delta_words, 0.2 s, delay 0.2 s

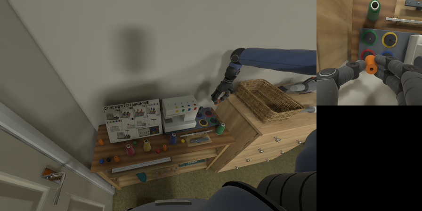R 478 656 697, -1 100 -2, -97 -2 -23, 16, tips 0 -18 176, 15 19 177, -15 20 178. Base. Camera 878, 0 71 70, 100 1 0

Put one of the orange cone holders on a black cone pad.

R left 3 down 68 away 35 tipaway 1 cw 1 tipright 1 close 14t500509497i500494498m500492497
